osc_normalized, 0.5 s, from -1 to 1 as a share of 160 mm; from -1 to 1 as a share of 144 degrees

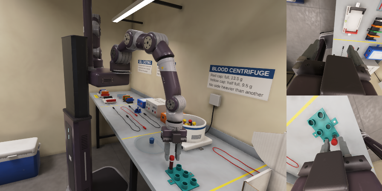R 16 -655 77, -6 -8 -100, -81 59 0, 33. L 191 432 297, 0 0 -100, 94 -34 0, 94. Base. Camera -461 -993 464, 65 73 -23, 76 -65 5

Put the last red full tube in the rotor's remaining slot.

[-0.001, 0.003, -0.008, 0.000, 0.000, 0.000, 0.54, -0.001, 0.000, 0.000, 0.000, 0.000, 0.000, -1.00, 0.000, 0.000, 0.000]
